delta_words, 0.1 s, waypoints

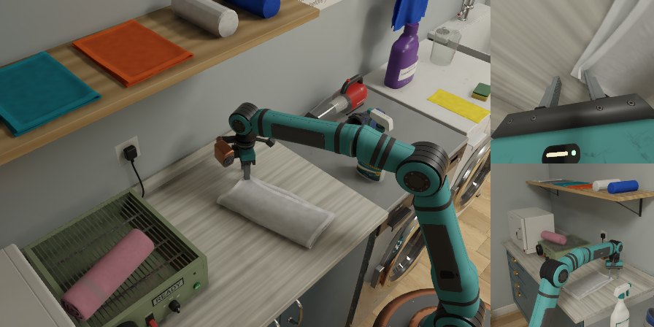R -1 1129 1218, 0 100 -1, 19 -1 -98, 45. Camera 1151, 0 67 74, 100 0 0

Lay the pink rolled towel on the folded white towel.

R left 7 up 1 away 19 cw 1
